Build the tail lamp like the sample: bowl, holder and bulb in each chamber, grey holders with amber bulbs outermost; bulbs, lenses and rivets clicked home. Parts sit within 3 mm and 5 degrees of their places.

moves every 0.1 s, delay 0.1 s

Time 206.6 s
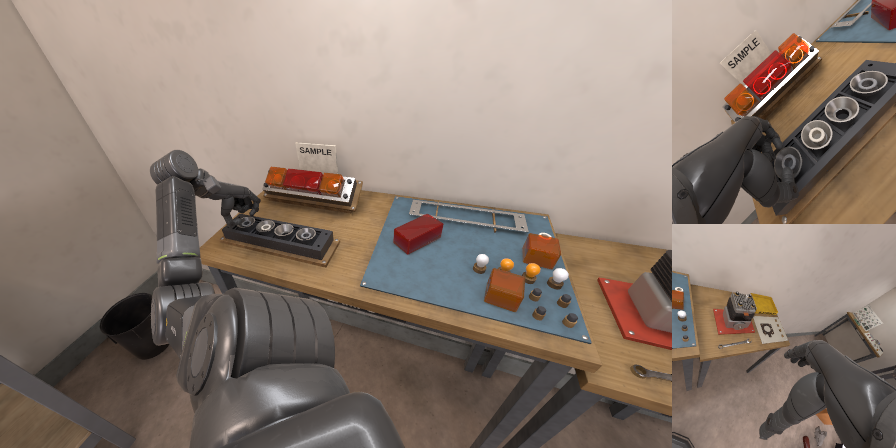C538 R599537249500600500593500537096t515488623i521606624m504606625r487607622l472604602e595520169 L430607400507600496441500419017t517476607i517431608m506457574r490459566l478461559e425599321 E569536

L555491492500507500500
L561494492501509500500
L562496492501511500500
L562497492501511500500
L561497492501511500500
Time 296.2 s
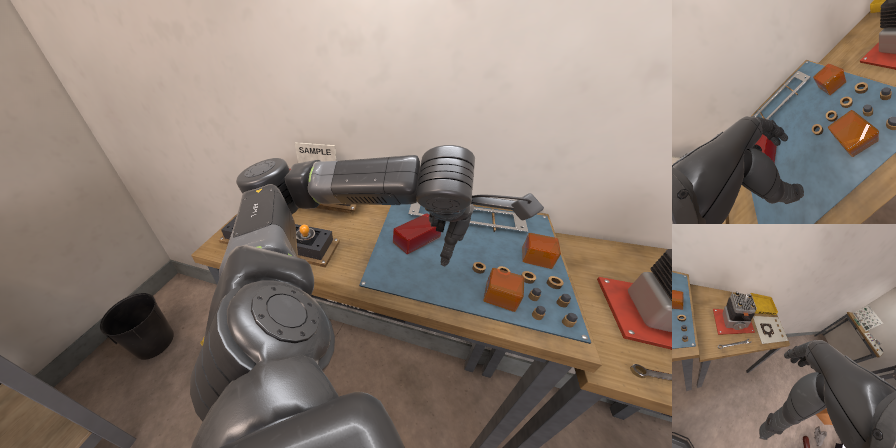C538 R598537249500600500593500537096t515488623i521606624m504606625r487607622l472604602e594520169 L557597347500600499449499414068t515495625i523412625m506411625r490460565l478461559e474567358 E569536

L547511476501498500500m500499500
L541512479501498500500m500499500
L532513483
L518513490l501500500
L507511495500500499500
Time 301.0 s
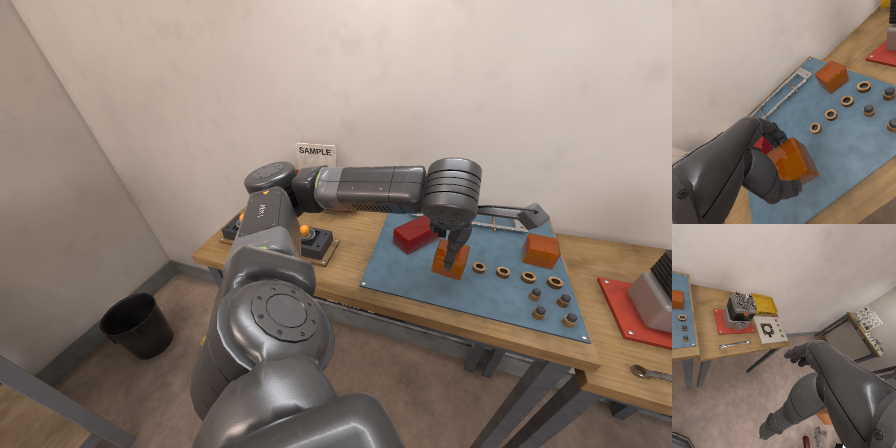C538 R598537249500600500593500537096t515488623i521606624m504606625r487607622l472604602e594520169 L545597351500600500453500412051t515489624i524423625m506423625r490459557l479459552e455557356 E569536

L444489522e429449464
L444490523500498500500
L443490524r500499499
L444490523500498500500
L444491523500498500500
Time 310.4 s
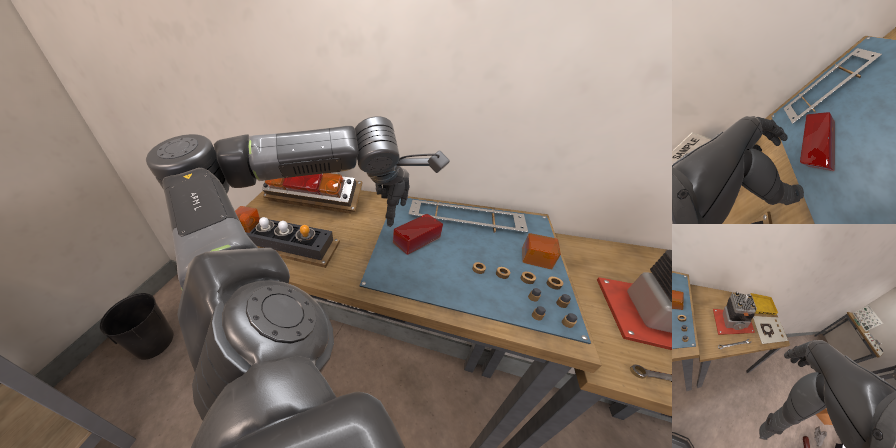C538 R599537249500600500593500537096t515488623i521606624m504606625r487607622l472604602e594520169 L533594379501600499460500409070t515496624i524411625m506411626r490460566l479461559e443549350 E569536

L560504486500501500500
L560504486501501500500
L560504486501501500500
L560504486
L559504486500501500500
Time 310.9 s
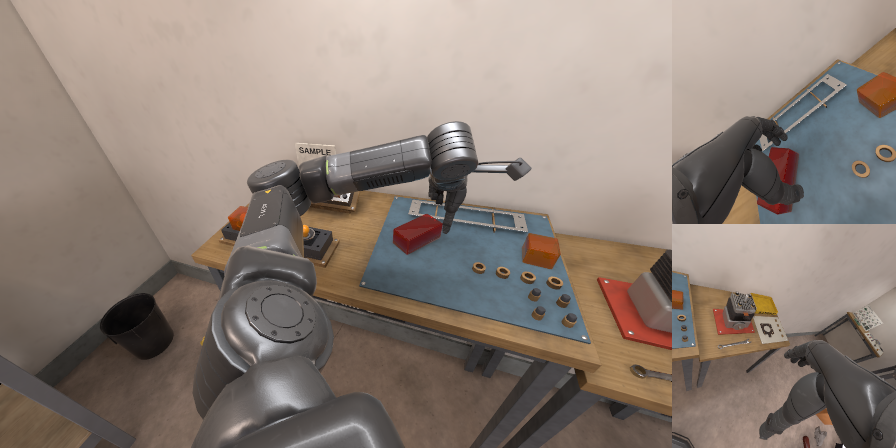C538 R598537249500600500593500537096t515488623i521606624m504606625r487607622l472604602e594520169 L562596373500600500458500409070t515496624i524411625m506411626r490460566l479461559e475566358 E569536

L559505486500502500500e563517495
L558505487e560511491
L559506486501501500500e558508487
L558506486e556505484
L556507487501501499500
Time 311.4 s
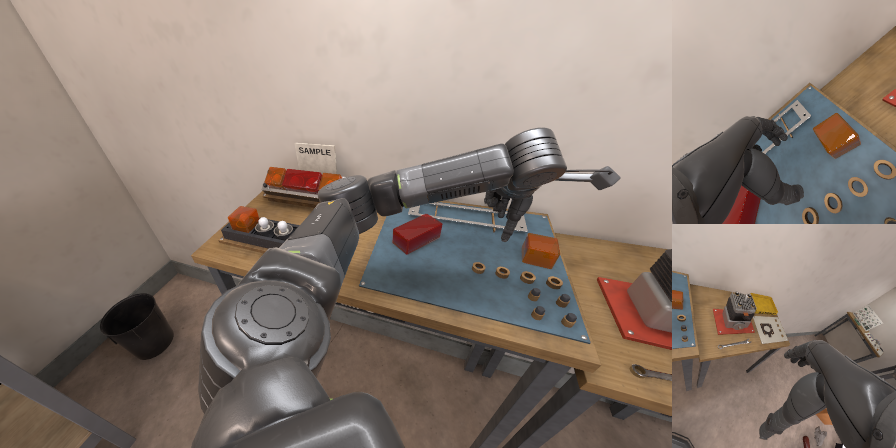C538 R598537249500600500593500537096t515488623i521606624m504606625r487607622l472604602e594520169 L592600367499600499457499410070t515496624i524411625m506411626r490460566l479461559e505572354 E569536

L548508489
L537509491
L521510495
L508509498
L500506499500501500500
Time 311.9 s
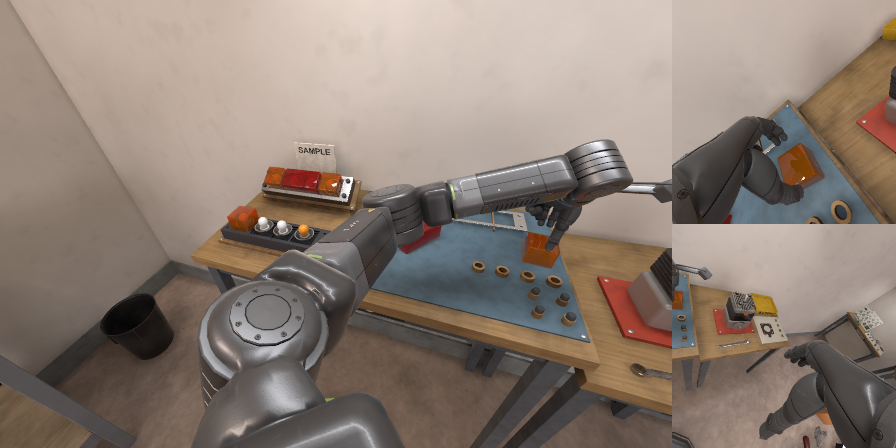C538 R598537249500600500593500537096t515488623i521606624m504606625r487607622l472604602e593520169 L607604364500600500456500410070t515496624i524411625m506411626r490460566l479461559e519573347 E569536

L499502499
hold
hold
hold
hold
L497498498
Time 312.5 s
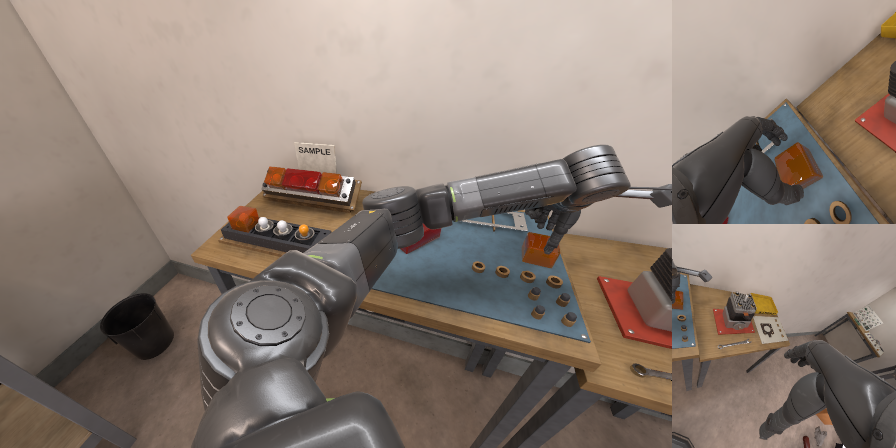C538 R598537249500600500593500537096t515488623i521606624m504606625r487607622l472604602e593520169 L607605364500600500455500411070t515496624i524411625m506411626r490460566l479461559e519574347 E569536

hold
hold
hold
L499505499
L499512499
L499514499
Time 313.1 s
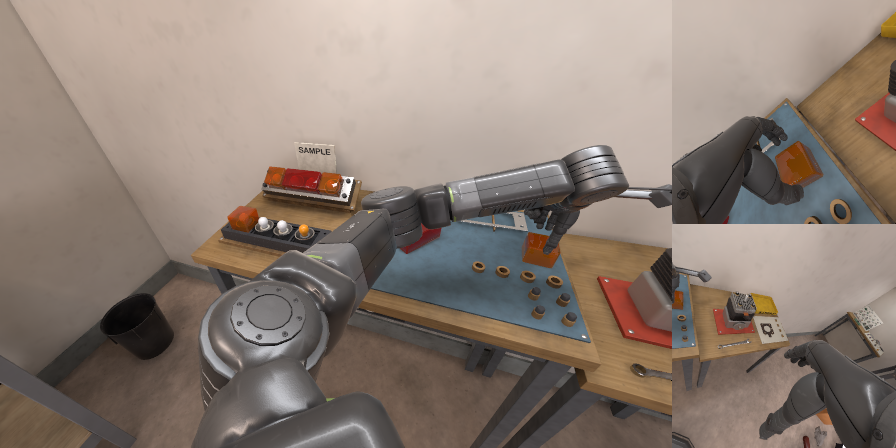C538 R598537249500600500593500537096t515488623i521606624m504606625r487607622l472604602e593520169 L607608364500600500455500411070t515496624i524411625m506411626r490460566l479461559e518575347 E569536

L499510499
L500505499
L499502499
hold
hold
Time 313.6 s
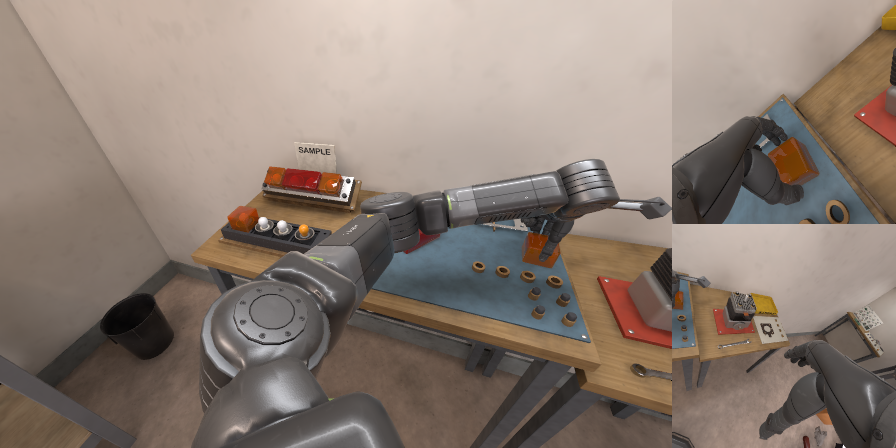C538 R598537249500600500593500537096t515488623i521606624m504606625r487607622l472604602e593520169 L607611364500600500455500411070t515496624i524411625m506411626r490460566l479461559e517577347 E569536

hold
Lt500495500i500507501m500505500
L500499499
Lt500495500i500506500m500505500
Lt500496500i500504500m500505500
Lt500496500i500504500m500505500
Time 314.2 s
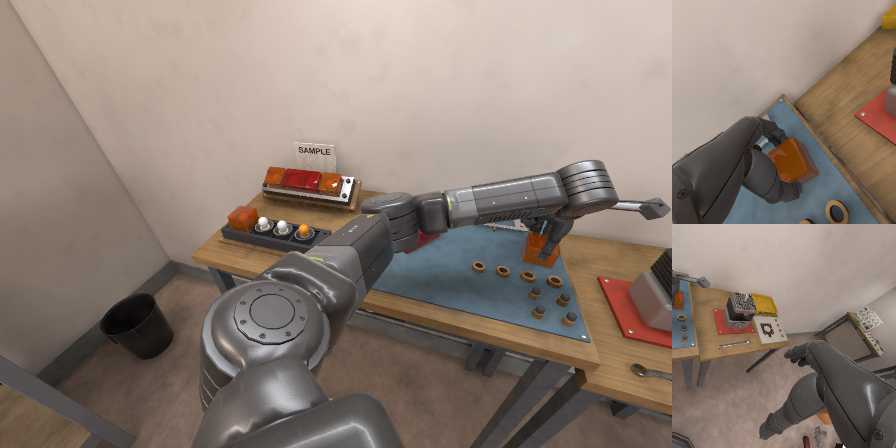C538 R598537249500600500593500537096t515488623i521606624m504606625r487607622l472604602e593520169 L607611364500600500455500411057t515490624i524419626m506418626r490460566l479461559e517577347 E569536

Lt500496500i500505500m500505500
Lt500501500i500500499m500505500
Lt500493500i500503500m500503499
Lt501477497i499510499m500509497r500500498l500499498
Lt503463492i499517497m499515495r500500497l501500497
L495494499t503460490i498519497m499518495l501499497
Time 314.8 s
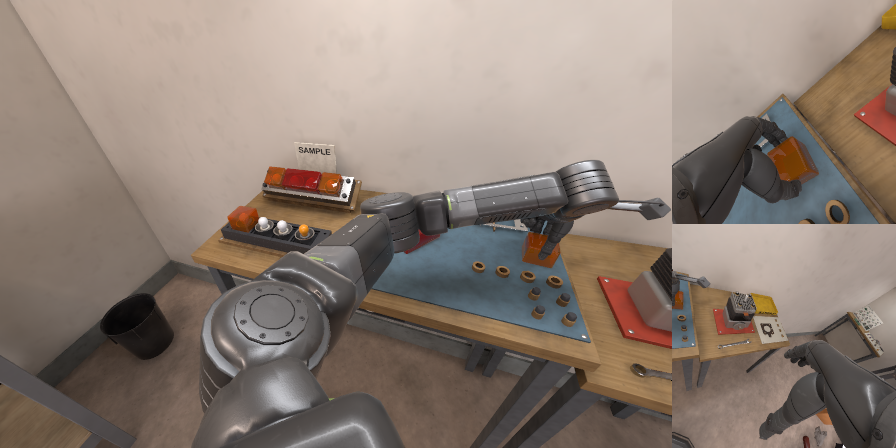C538 R598537249500600500593500537096t515488623i521606624m504606625r487607622l472604602e593520169 L607611364500600500455500411052t515488624i524421625m506421625r490459564l479461557e517577347 E569536

L488486500t503460489i498521496m499520494r500500497l501499497
L474479503r500500497
L459475505500499500500l500500498
L446477507500499500500r500500497l500500498e454489520
L442479507500499500500
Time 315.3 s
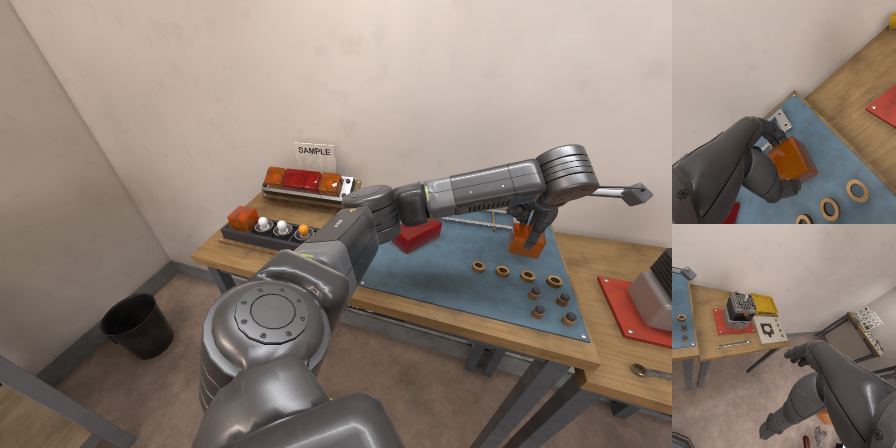C538 R598537249500600500593500537096t515488623i521606624m504606625r487607622l472604602e593520169 L592603366500600500456500410051t515487624i523421625m506421625r490460560l479460554e505574353 E569536

L440482508500499500500r500499497l500499498
L441485507
L440486508500498501500
L440486507r500499498l500499499
L440487507
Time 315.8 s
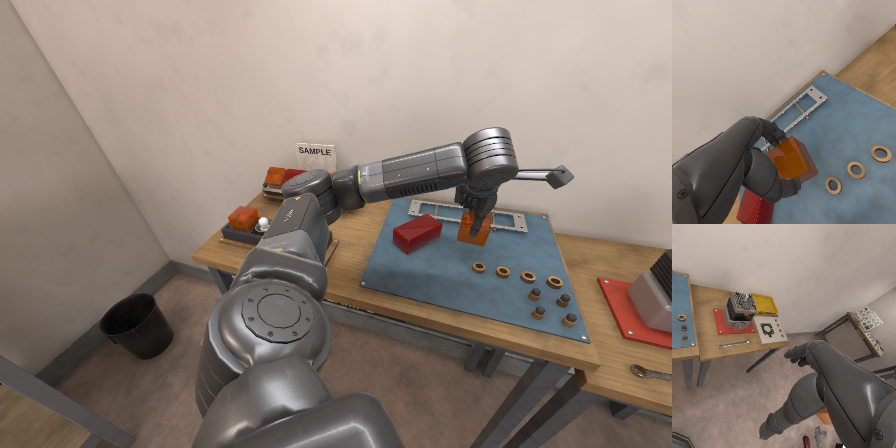C538 R598537249500600500593500537096t515488623i521606624m504606625r487607622l472604602e594520169 L563596370500600501458500409051t515487624i523421625m506421625r490459557l478459552e477567358 E569536

L439488508499499500500
L440489508499498500500
L440489508
L440489507500499500500e435460472
L439490507500499500500e438464465
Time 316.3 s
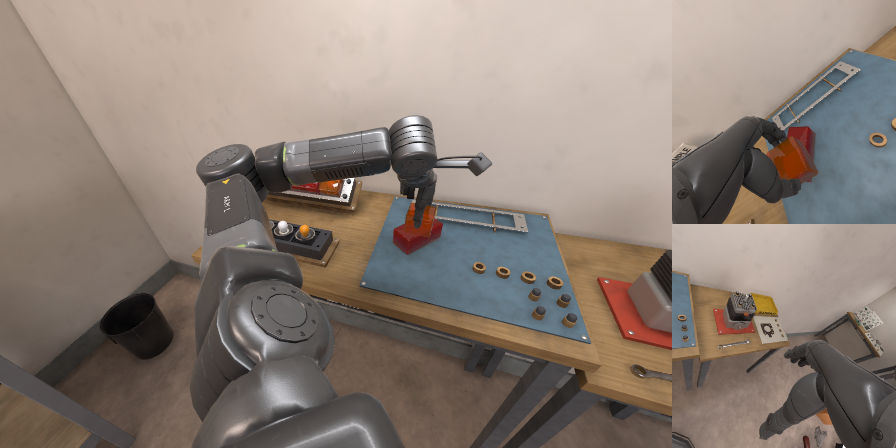C538 R599537249500600500593500537096t515488623i521606624m504606625r487607622l472604602e594520169 L534591374500600500460500408051t515487624i523421625m506421625r490458556l478458551e445549351 E569536

L439491508500498500500
L440492508
L440493508
L440494508500499501500
L440495508500498500500
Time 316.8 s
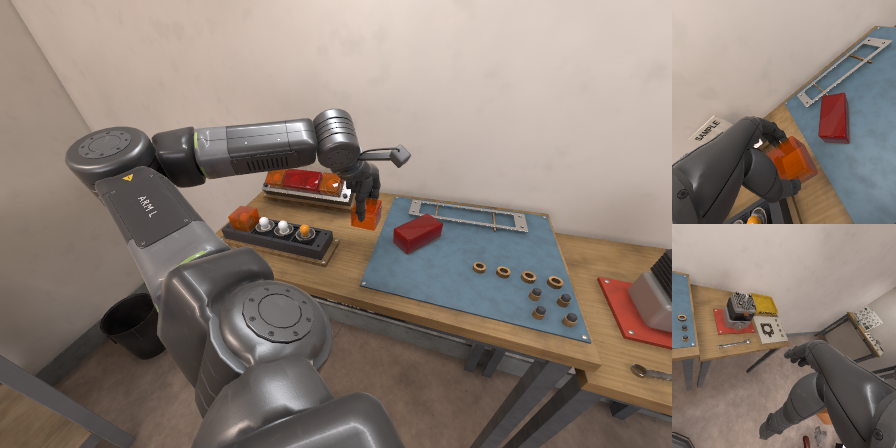C538 R598537249500600500593500537096t515488623i521606624m504606625r487607622l472604602e594520169 L504588378500600500462500408051t515487624i523421625m506421625r490458556l478458551e419536329 E569536

L441497508e469498455
L441499509500498500500e472503457
L441503509e477506460
L451510506500499501500e484507469
L470520503
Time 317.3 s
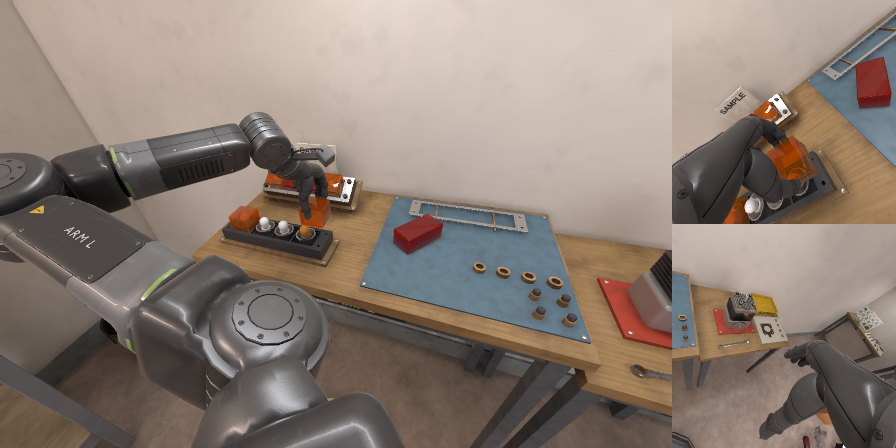C538 R599537249500600500593500537096t515488623i521606624m504606625r487607622l472604602e595520169 L473590383501600500464500407051t515487624i523421625m506421625r490458556l478458551e407537308 E569536

L488523502
L498520501
L502511500
hold
L501500499
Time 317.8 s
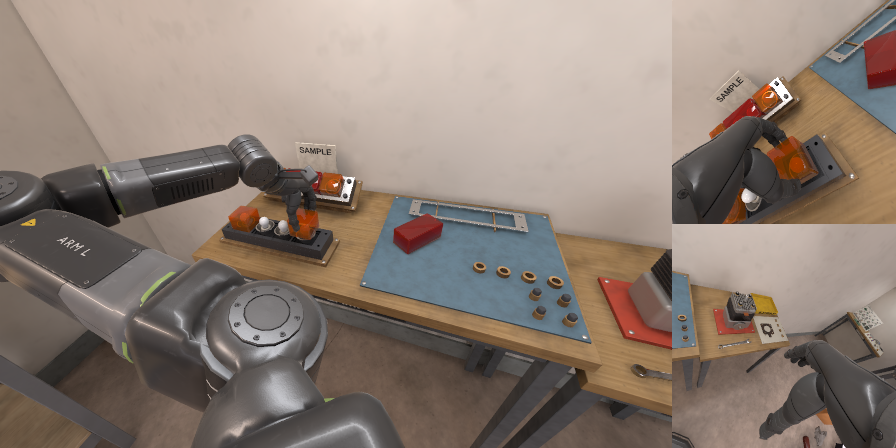C538 R598537249500600500593500537096t515488623i521606624m504606625r487607622l472604602e595520169 L471597383500600500464500407051t515487624i523421625m506421625r490458556l478458551e406539307 E569536

hold
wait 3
L502498500
L503499500
hold
hold
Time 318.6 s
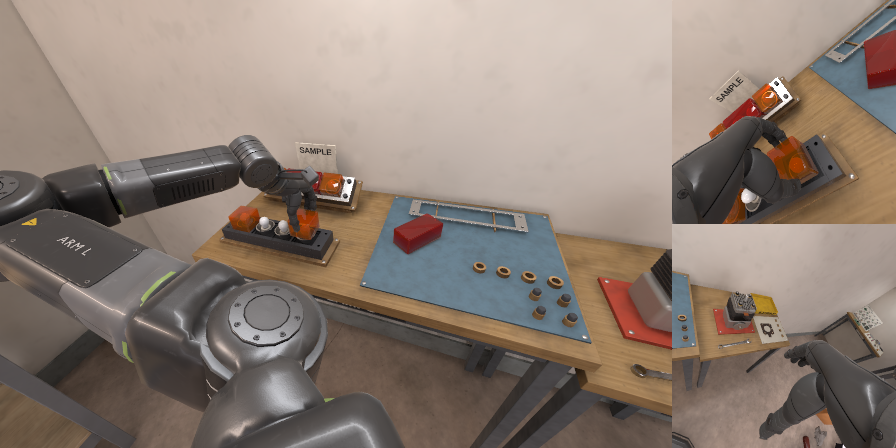C538 R598537249500600500593500537096t515488623i521606624m504606625r487607622l472604602e595520169 L472598383500600500464500407051t515487624i523421625m506421625r490458556l478458551e406539307 E569536

hold
hold
Lt502461489m500520495r499499500
hold
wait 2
L503499501497499503500
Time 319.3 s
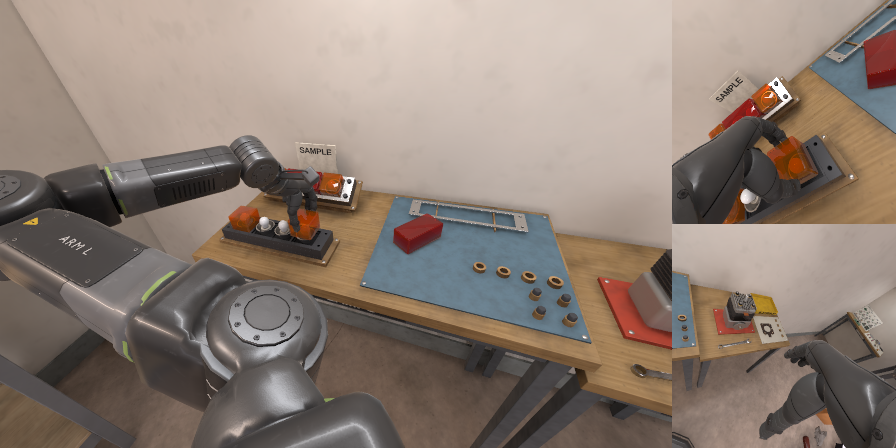C538 R598537249500600500593500537096t515488623i521606624m504606625r487607622l472604602e595520169 L472598383500600500464500407051t514487624i524421625m507420625r490457556l478458551e406539307 E569536

L505500502494499506500
L506502502493500507500
L505503502494500506500
L503502501497500504500
L502501500
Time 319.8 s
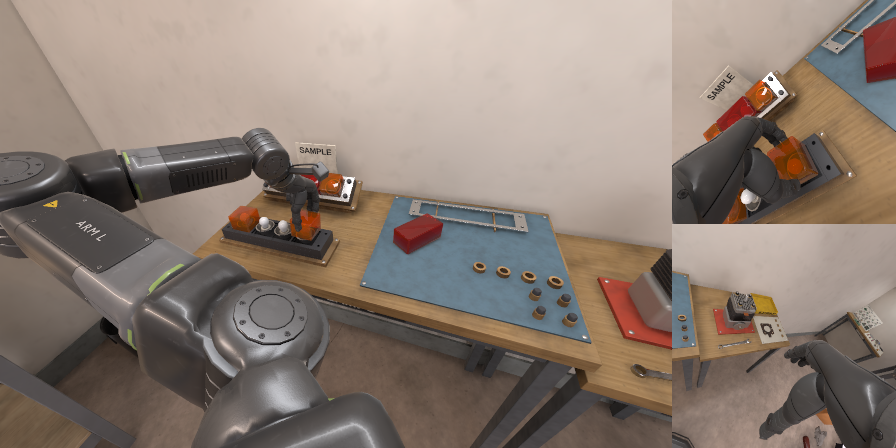C538 R598537249500600500593500537096t515488623i521606624m504606625r487607622l472604602e594520169 L473599384492599491465489407051t514487624i524421625m507420625r490457556l478458551e410536314 E569536

L499500498
L497500497
L498501498t505461489i498522495
L500503499
L501503499
